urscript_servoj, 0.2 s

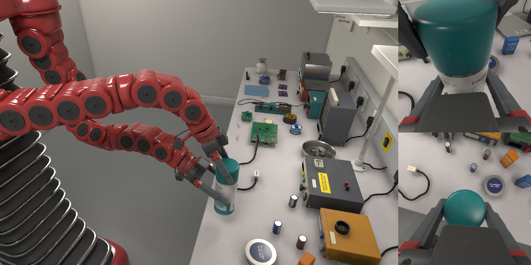R joints 9 32 -19 1 -1 -24 11, 797 61 1072, 43 14 -89, 32 -95 0, 66. L joints 20 9 -27 18 -39 -14 -10, 804 59 989, 89 -6 -46, -7 -100 0, 66. Torso joints 756. Camera 921 -527 1601, -29 78 -55, 94 34 0
servoj([0.1539, 0.5638, -0.3278, 0.0126, -0.0170, -0.4177, 0.1925]) # right
rq_move(46) # right
servoj([0.3434, 0.1531, -0.4754, 0.3062, -0.6886, -0.2409, -0.1770]) # left
rq_move(46) # left
set_torso([0.756])

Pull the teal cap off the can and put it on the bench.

servoj([0.1442, 0.5485, -0.3207, 0.0385, -0.0391, -0.4399, 0.1828]) # right
rq_move(89) # right
servoj([0.3385, 0.1534, -0.4754, 0.3076, -0.6923, -0.2426, -0.1781]) # left
rq_move(89) # left
